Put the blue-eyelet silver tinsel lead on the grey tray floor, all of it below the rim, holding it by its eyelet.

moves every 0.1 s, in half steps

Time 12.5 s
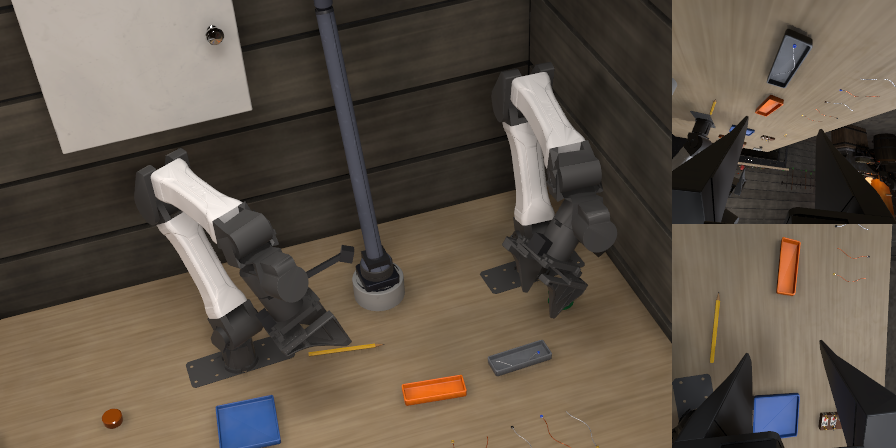C540 R468814554540591489540471413075 L552821571448579468544493411075

hold
hold
hold
hold
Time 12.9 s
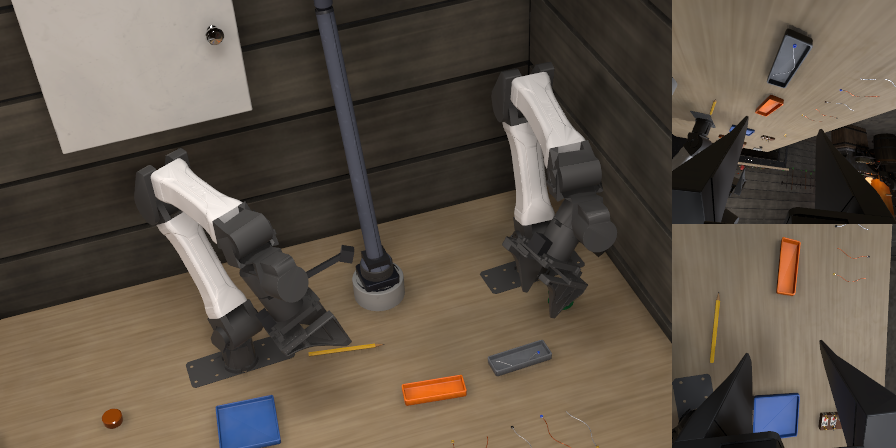C540 R468814554540591489540471413075 L552820571448579468544493411075

hold
hold
hold
hold
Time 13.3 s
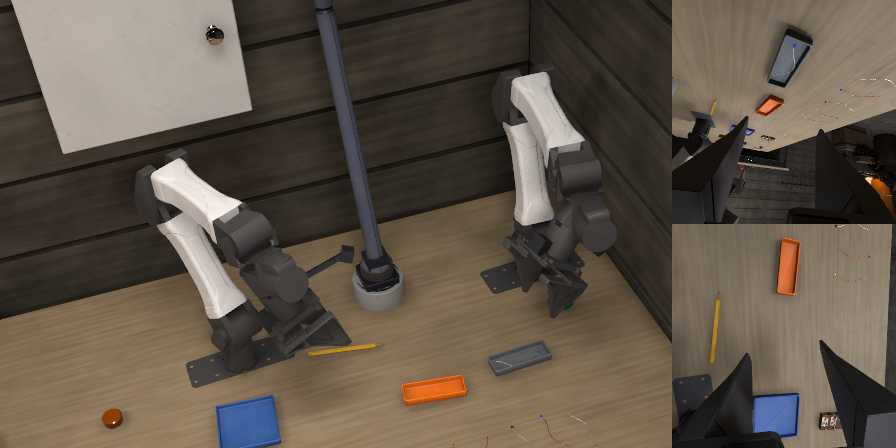C540 R468814554540591489540471413075 L552820571448579468544493411075

done
